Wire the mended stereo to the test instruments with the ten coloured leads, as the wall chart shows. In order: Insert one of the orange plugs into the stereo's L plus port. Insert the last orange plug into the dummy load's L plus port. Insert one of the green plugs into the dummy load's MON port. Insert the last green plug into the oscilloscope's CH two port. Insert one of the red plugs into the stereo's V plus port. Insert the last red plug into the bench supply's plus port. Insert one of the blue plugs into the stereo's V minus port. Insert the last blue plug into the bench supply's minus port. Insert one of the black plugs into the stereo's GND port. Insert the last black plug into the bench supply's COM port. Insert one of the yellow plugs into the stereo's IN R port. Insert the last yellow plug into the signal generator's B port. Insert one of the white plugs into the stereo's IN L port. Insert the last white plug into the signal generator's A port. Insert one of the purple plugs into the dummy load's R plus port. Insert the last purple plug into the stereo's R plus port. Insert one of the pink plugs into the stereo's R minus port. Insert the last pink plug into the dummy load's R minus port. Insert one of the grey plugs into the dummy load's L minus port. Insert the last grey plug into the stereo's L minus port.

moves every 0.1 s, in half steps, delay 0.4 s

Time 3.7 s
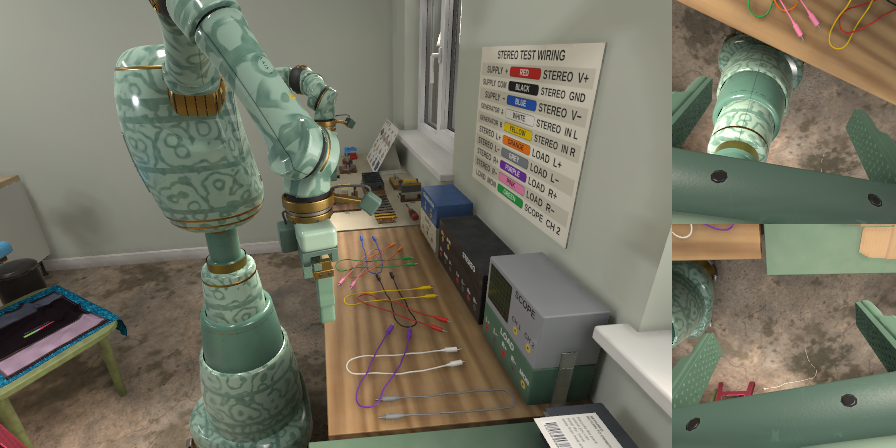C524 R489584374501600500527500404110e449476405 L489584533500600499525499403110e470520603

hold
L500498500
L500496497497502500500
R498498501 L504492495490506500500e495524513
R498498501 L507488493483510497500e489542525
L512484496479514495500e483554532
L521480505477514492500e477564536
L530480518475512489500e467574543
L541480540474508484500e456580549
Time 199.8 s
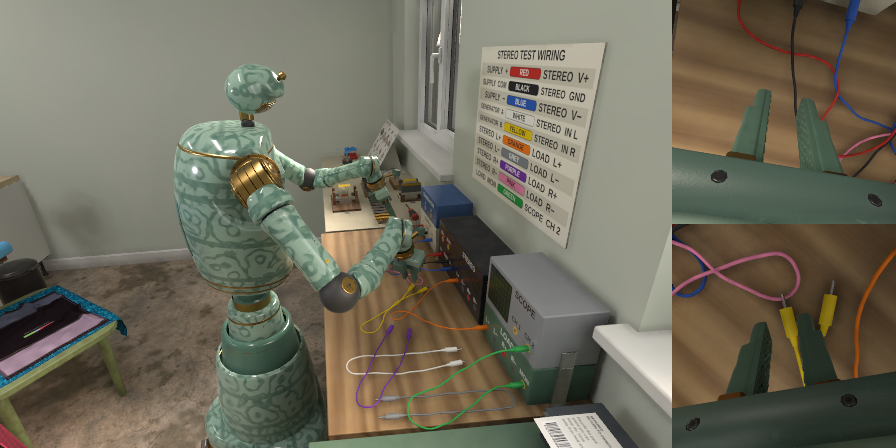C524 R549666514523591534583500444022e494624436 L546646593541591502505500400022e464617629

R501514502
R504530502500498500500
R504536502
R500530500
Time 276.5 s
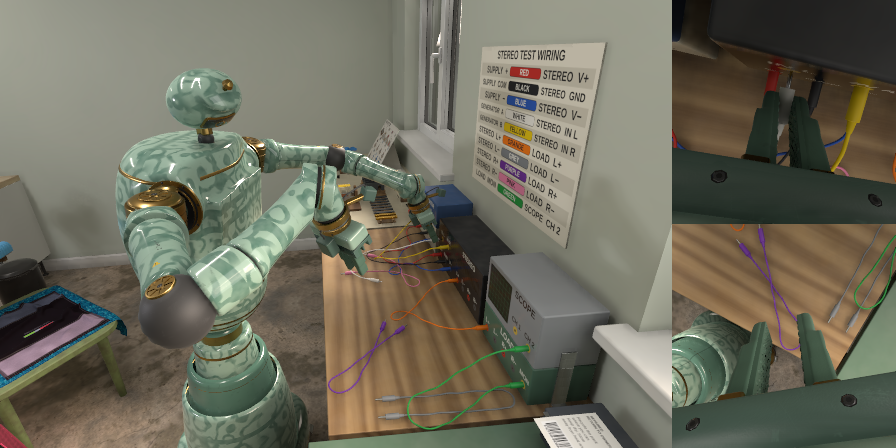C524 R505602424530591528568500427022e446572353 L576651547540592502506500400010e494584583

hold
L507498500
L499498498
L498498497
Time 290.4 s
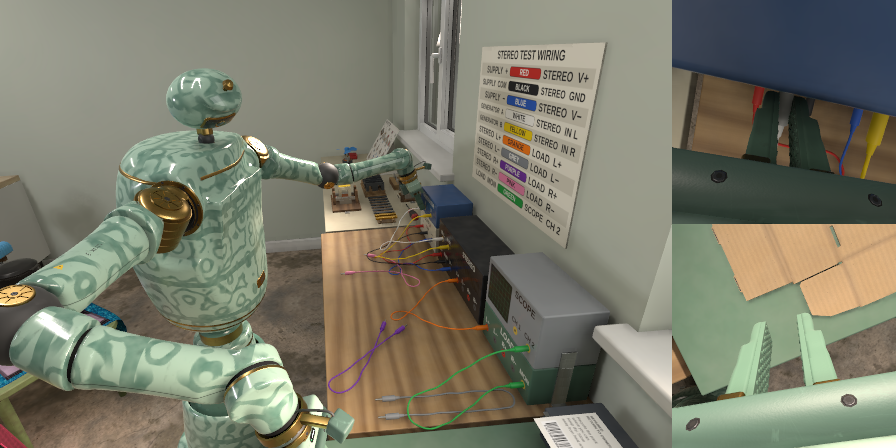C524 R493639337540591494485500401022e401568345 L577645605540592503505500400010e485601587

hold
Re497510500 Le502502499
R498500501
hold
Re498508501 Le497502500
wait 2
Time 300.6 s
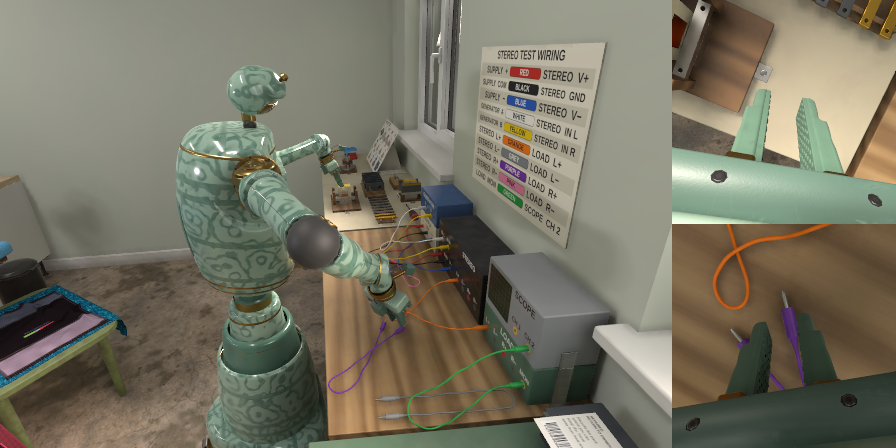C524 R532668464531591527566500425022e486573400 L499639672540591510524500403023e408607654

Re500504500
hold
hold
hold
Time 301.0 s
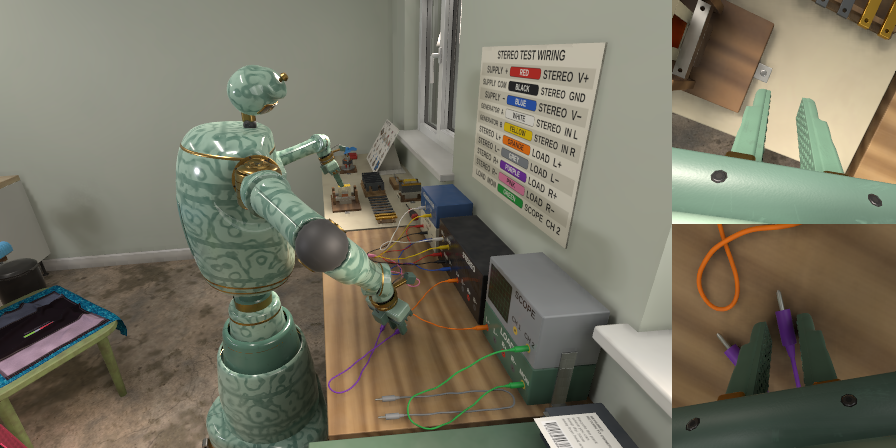C524 R533675464530591527567500426022e490577402 L499639672540591510524500403023e408607654

R499500498500500500477
hold
hold
hold
hold
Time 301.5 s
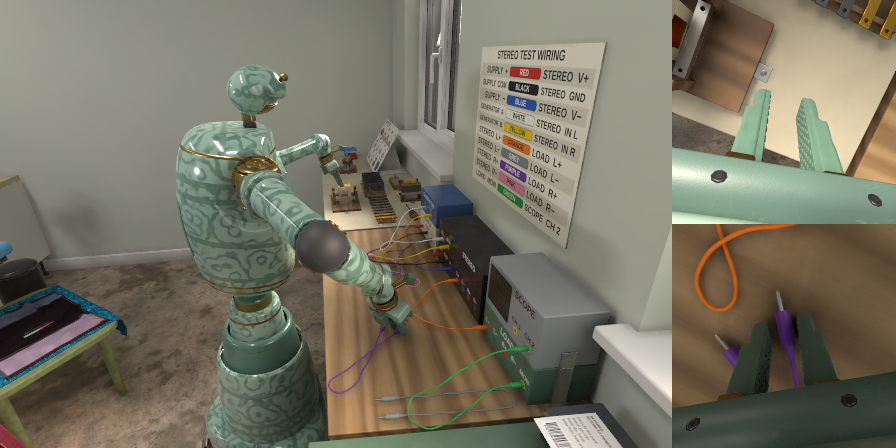C524 R533675464530591527567500426022e490577402 L499639672540591510524500403023e408607654

hold
R497478500500502500500
R498454497500506500500e467492482
R508440487500510500500e453492475
R520440473500516500500
R551458454500526500500
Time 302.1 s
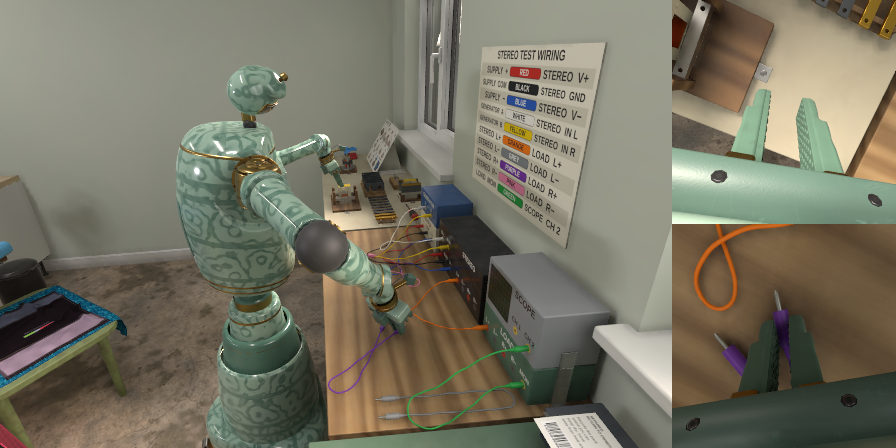C524 R533675464530591527567500426010e489577402 L499639672540591510524500403023e408607654

R576482438500534500500
R589498429500538500500
R591500428499540498500
R591498428499540498500
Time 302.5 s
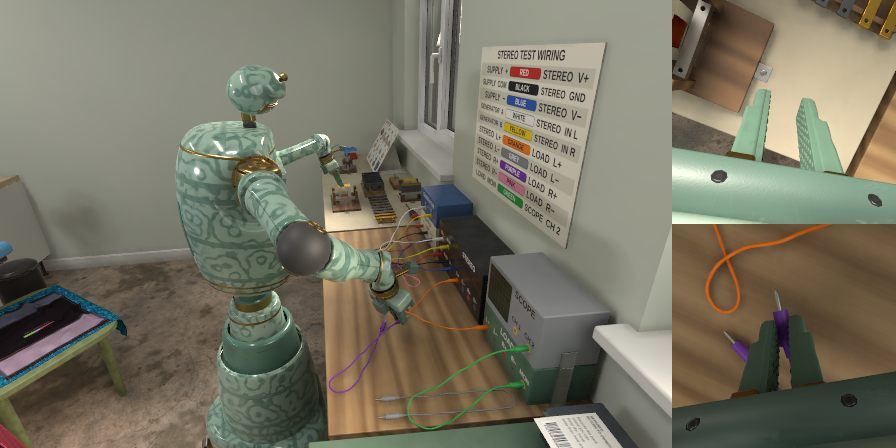C524 R534664461532591525561500421010e481575397 L499639672540591510524500403023e408607654

R589500429499538498500
R585510437499536498500
R579520449499534498500e556506534
R560526467499524498500
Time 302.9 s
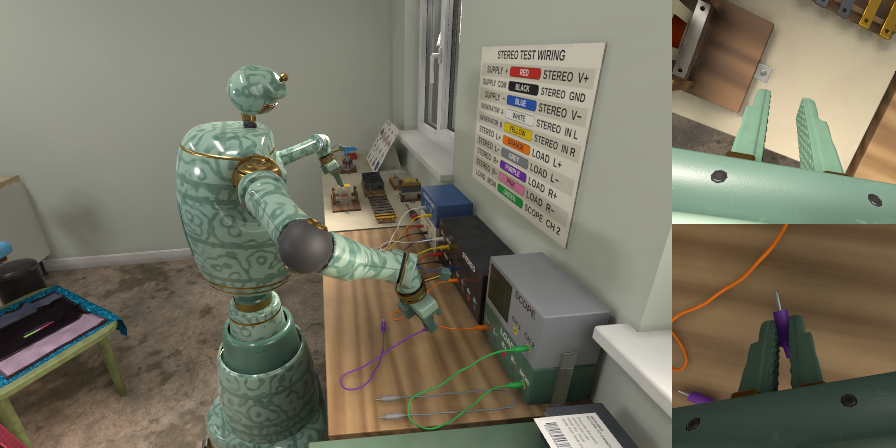C524 R555662445538591514534501406010e485574399 L499639672540591510524500403023e408607654

R541524485499514498500
R518518494497508500500
hold
hold
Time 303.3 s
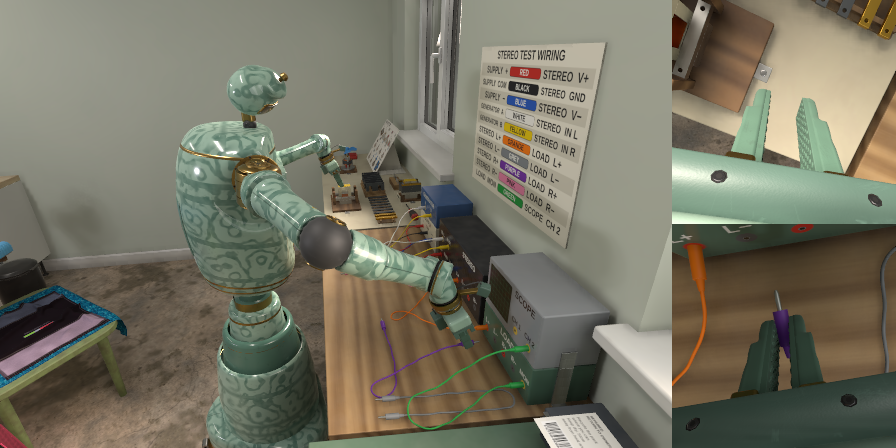C524 R570664434540591505512501401010e493575404 L499639672540591510524500403023e408607654

R498500501
R502500499
R508502494
R516502488502500499500
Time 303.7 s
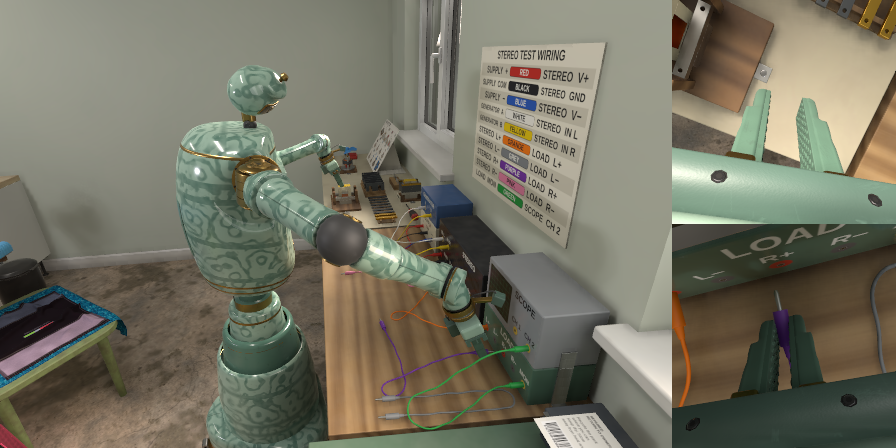C524 R576668432541591501504500400010e498577407 L499639672540591510524500403023e408607654

R519500492
R519498496
R522498499
R526498501
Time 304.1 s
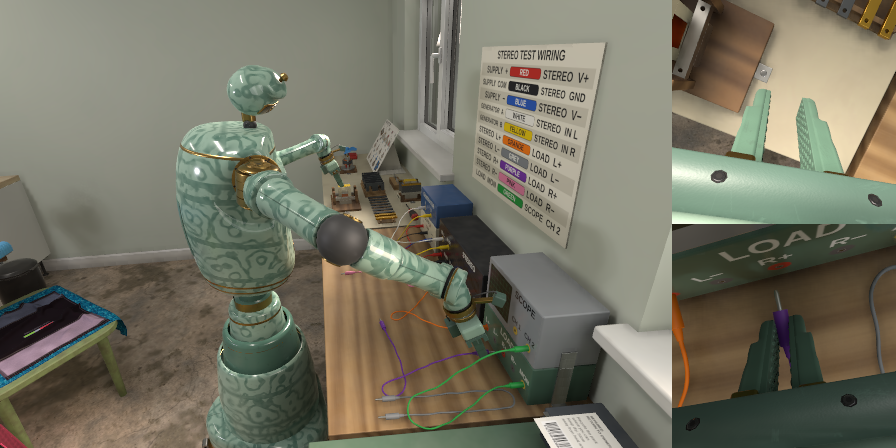C524 R577668431541591502504500400010e499577408 L499639672540591510524500403023e408607654

R531498502499500498500
R533498501
R527498500
hold
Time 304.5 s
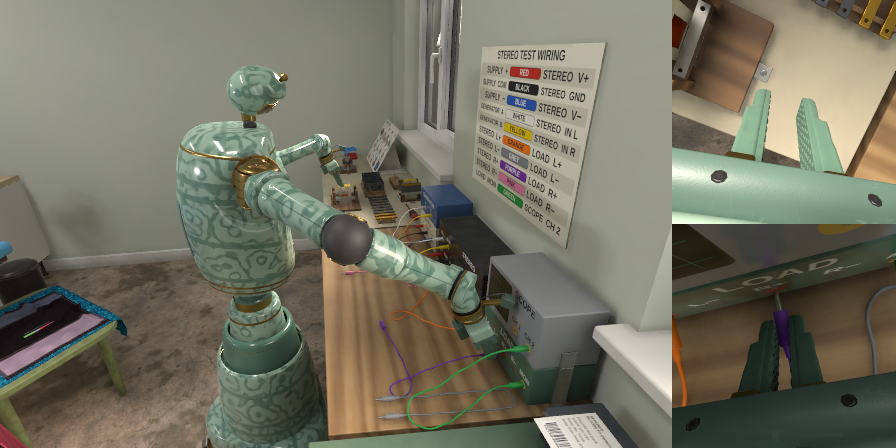C524 R581668430541591502504500400010e501578410 L499639672540591510524500403023e408607654

hold
R504500499
R494500499
R493500500
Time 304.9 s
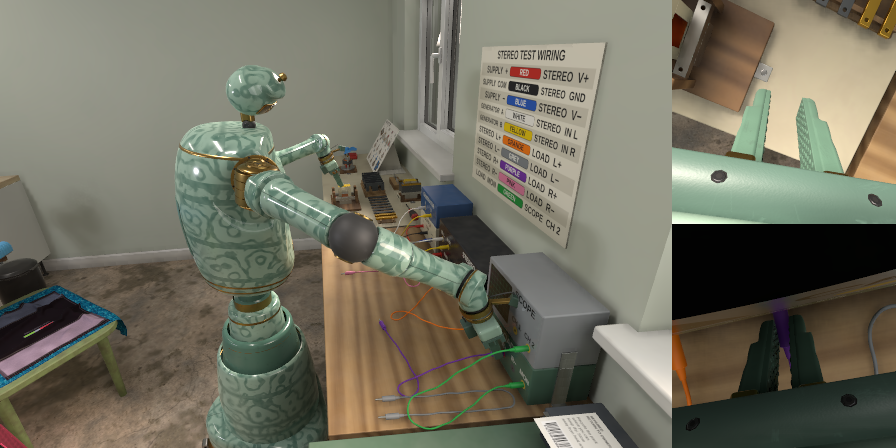C524 R585668430540592502505500400010e504579413 L499639672540591510524500403023e408607654

R493500500
hold
hold
hold
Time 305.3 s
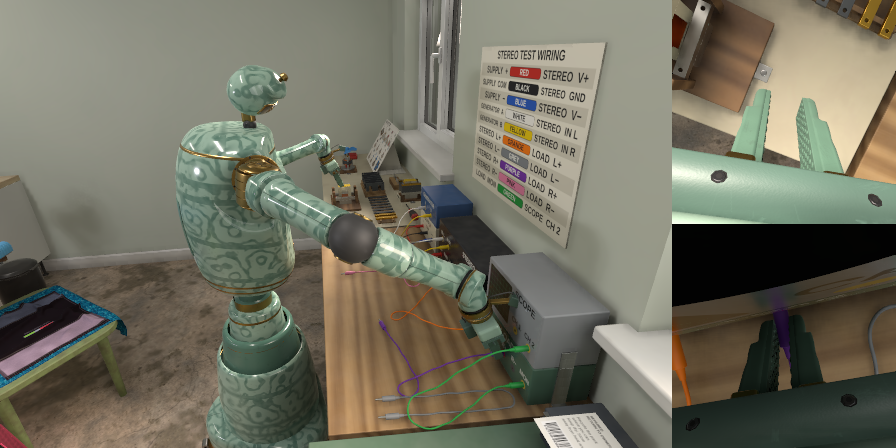C524 R585668430541591502505500400010e503579412 L499639672540591510524500403023e408607654

Re491514494
Re487526492
Re481530491
Re483530493
Re484530494
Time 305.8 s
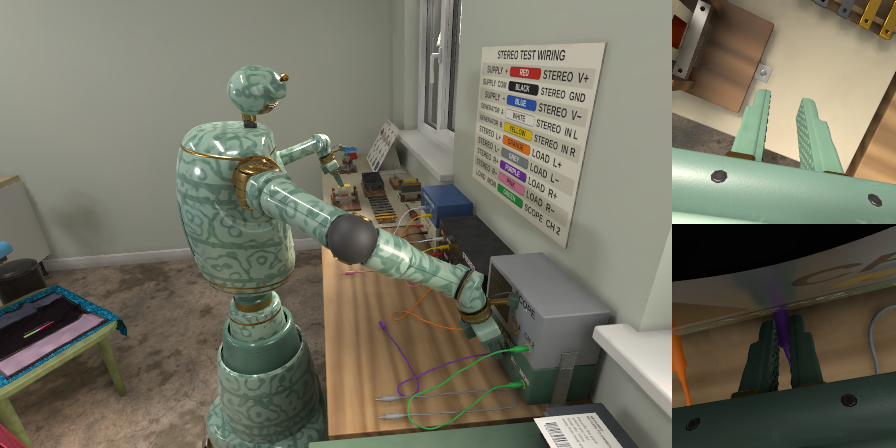C524 R585668430542591502504500400010e503579412 L499639672540591510524500403023e408607654

Re484528494
Re485528496
R491500501500498503500e487530499
Re486532500
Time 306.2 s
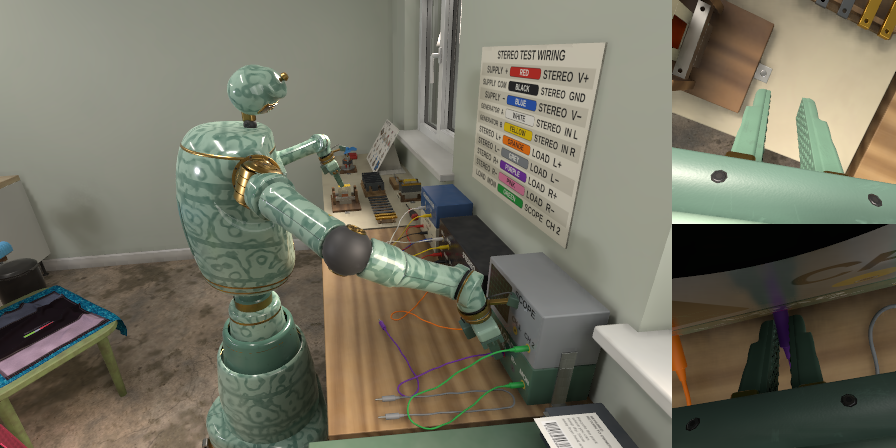C524 R585668430542591502504500400010e499586410 L499639672539591510524500403023e408607654

R492500503e485534503
Re486536505
Re486538508
Re486540508
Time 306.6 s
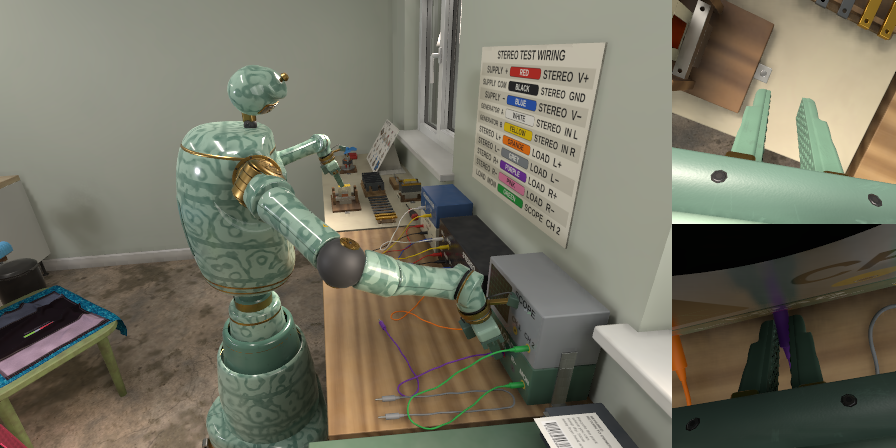C524 R585668430542591502504500400010e497591410 L499639672539591510524500403023e408607654

Re487542512
Re487544517
R493500505e486546522
Re487550527
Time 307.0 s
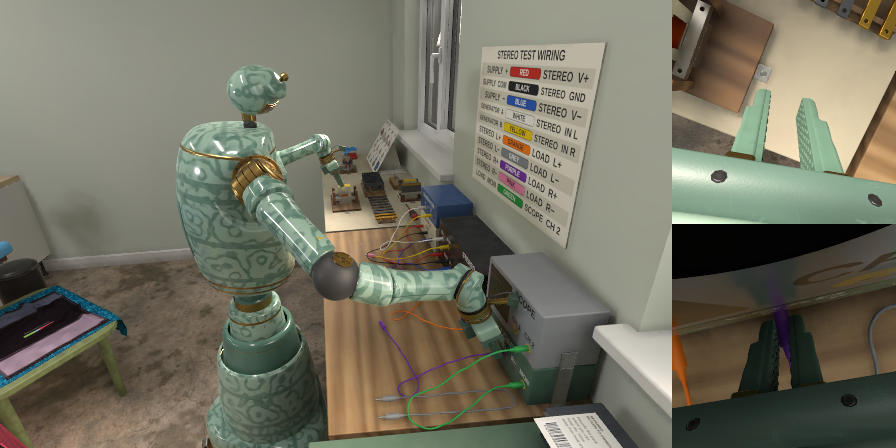C524 R585668430542591502504500400010e494598411 L499639672539591510524500403023e408607654

Re489552533
Re491554539
Re494542533
hold
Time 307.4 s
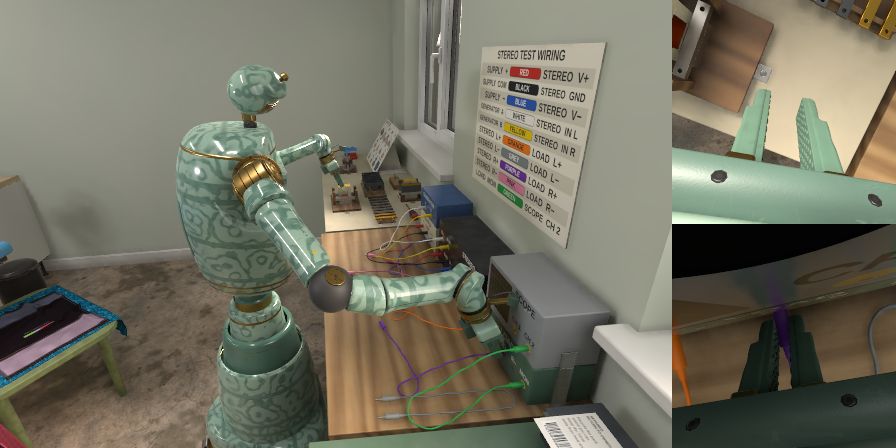C524 R585668430542591501504500400010e491608414 L499639672539591510524500403023e408607654

hold
R498498501500500500500
hold
hold
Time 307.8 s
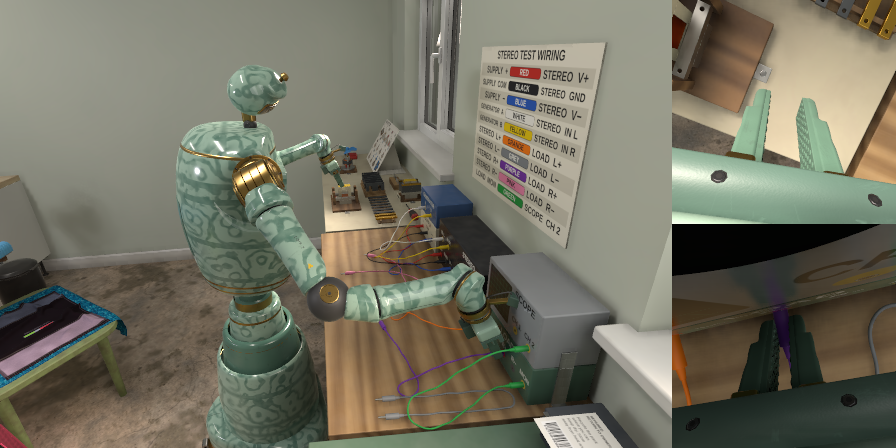C524 R585668430542591501503500400010e489618422 L499639672540591510524500403023e408607654

hold
hold
R500498500
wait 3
R500498500500500500513
hold
hold
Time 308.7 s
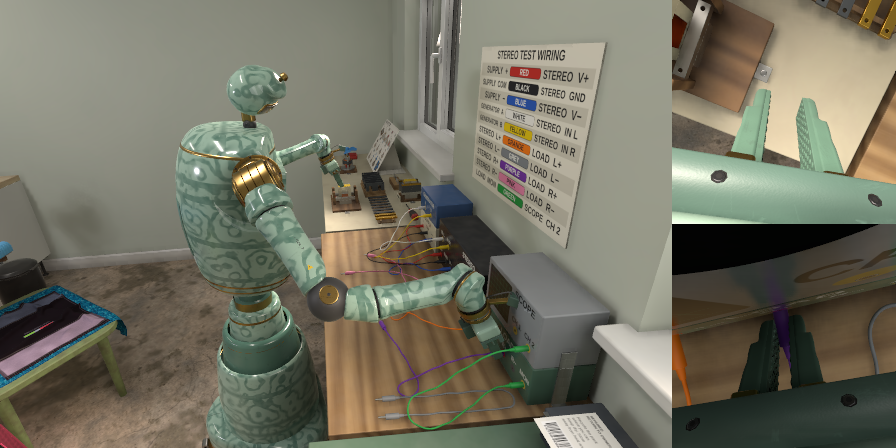C524 R585668430542591501503500400010e489618422 L499639672540591510524500403023e408607654

hold
R496498501500498500500
R488490504500490500500
R480480507501480502500
R473470510501470502500
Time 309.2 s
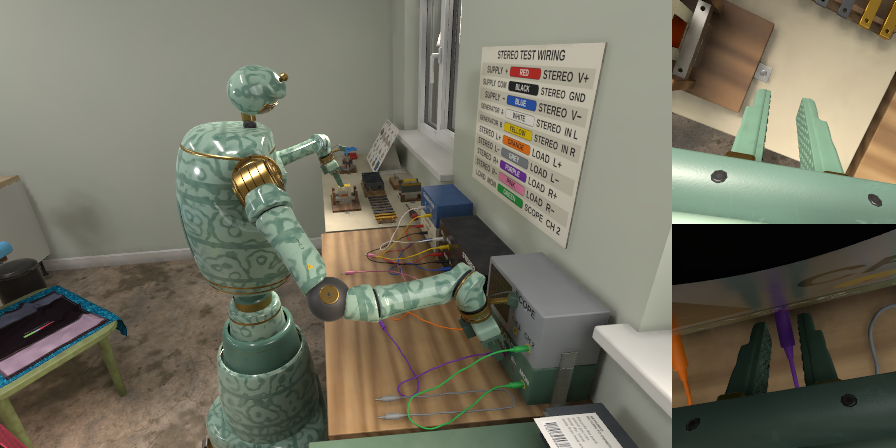C524 R585668430542591501503500400023e489618422 L499639672540591510524500403023e408607654

R466470514500464500500
R457482523500464500500
R452492532501462502500
R448496537501462502500
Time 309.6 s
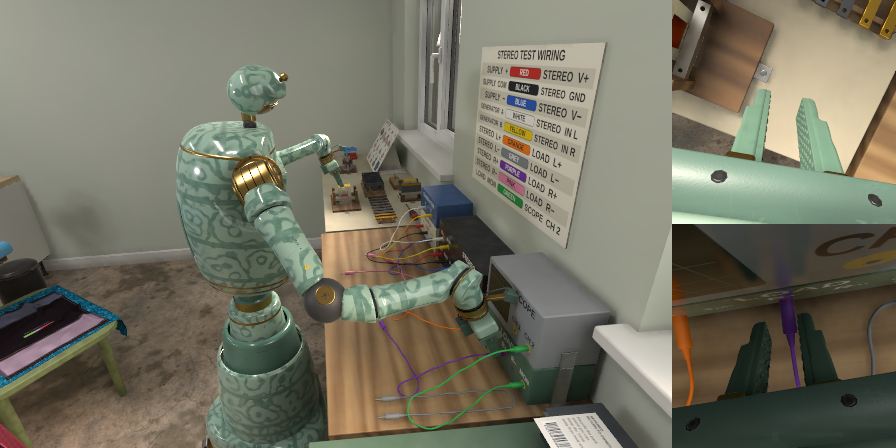C524 R582665431541591506514500401023e488617419 L499639672540591510524500403023e408607654

R446500538501462502500
R446500538501464502500
R446498538500462500500
R446500538500462500500e475498489
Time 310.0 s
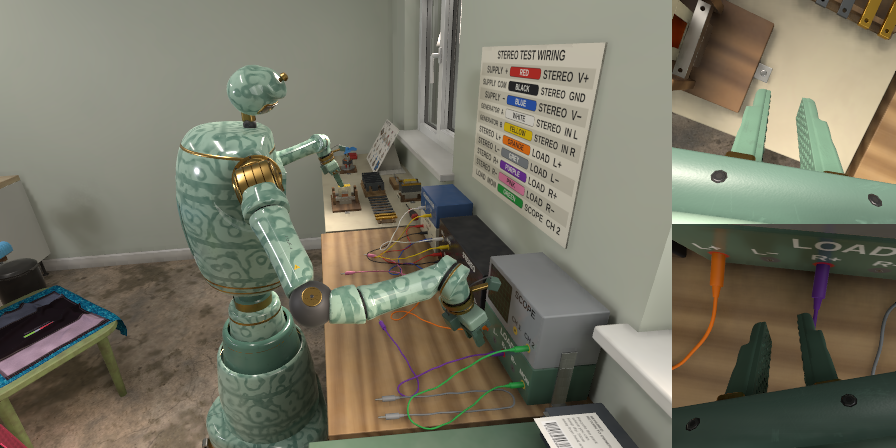C524 R572662436538591517540500409023e481614413 L499639672540591510524500403023e408607654

R446500538501462502500e476500490
R445500537501462502500
R447500536500464500500
R445498537500464500500
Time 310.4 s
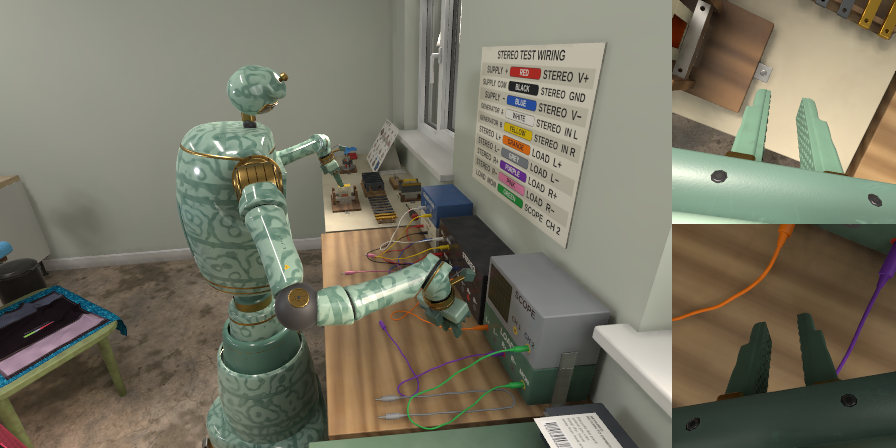C524 R561662445532591526564499423023e475612408 L499639672540591510524500403023e408607654

R445500537501462502500
R445500537501462502500
R445500537501462502500
R445498537500464500500e490498497
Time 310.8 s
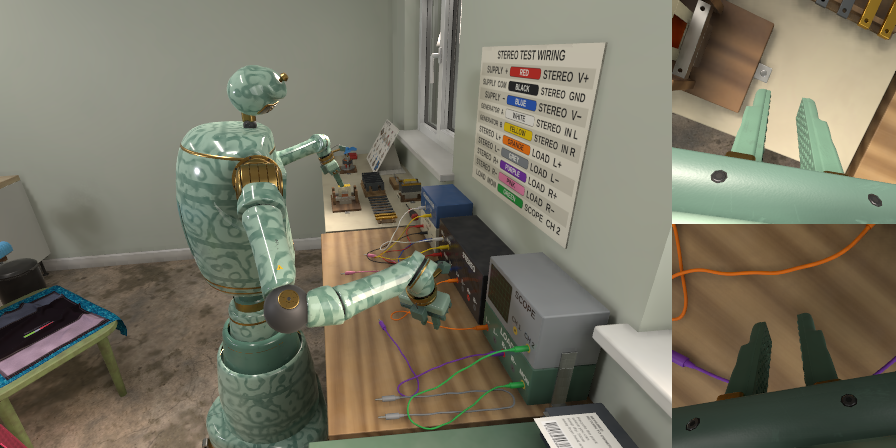C524 R549662452524591533583499444023e470612406 L499639672540591510524500403023e408607654

R444498535500464500500e490502500
R446500534501462502500
R447502533501462502500
R455506527500464500500
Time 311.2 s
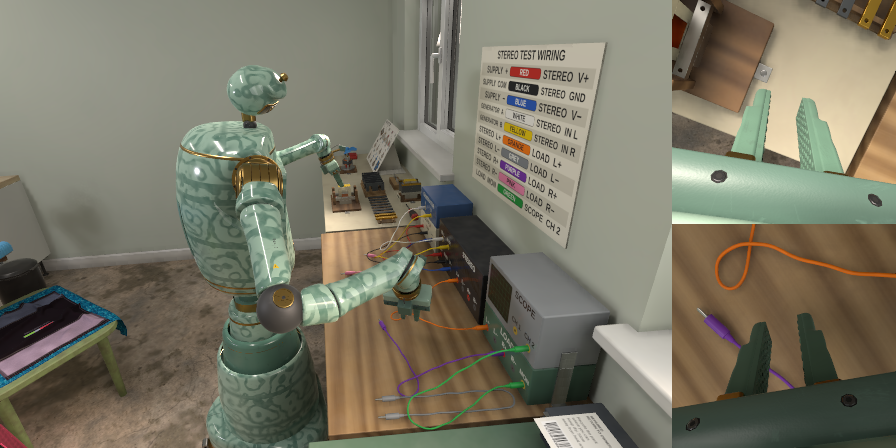C524 R538662460513591539595500469023e467610404 L499639672540591510524500403023e408607654

R464514521500464500500
R478522514501464502500
R489526505501468502500
R496522501500476500500
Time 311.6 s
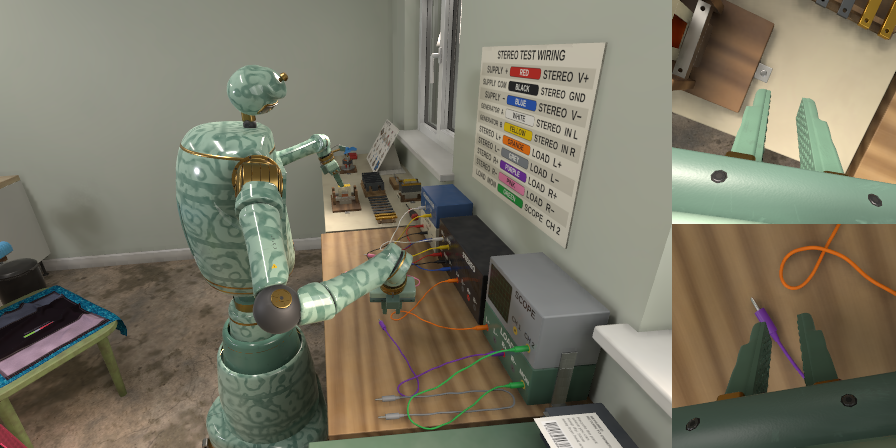C524 R526662468502591541600500496023e466610404 L499639672540591510524500403023e408607654

R497514500500486500500
R499506498500494500500
hold
hold
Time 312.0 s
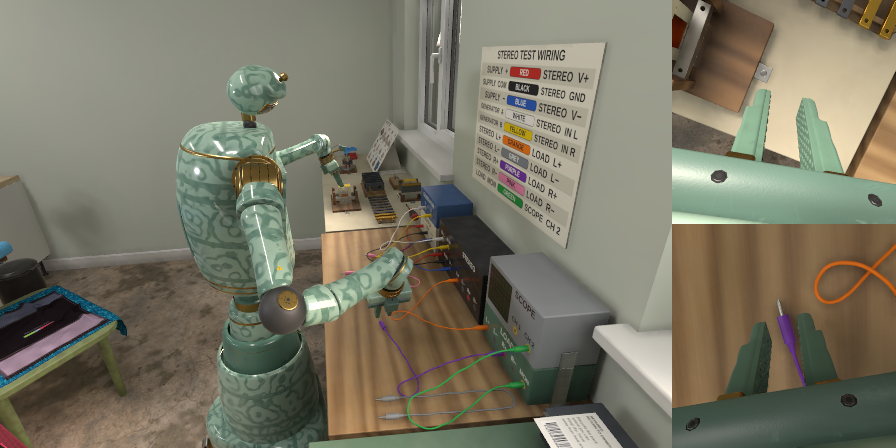C524 R522667470491591540598500521023e468612406 L499639672540591510524500403023e408607654

R499514498500498500500
R498528497e491520511
R498534497e489524515
R499530498
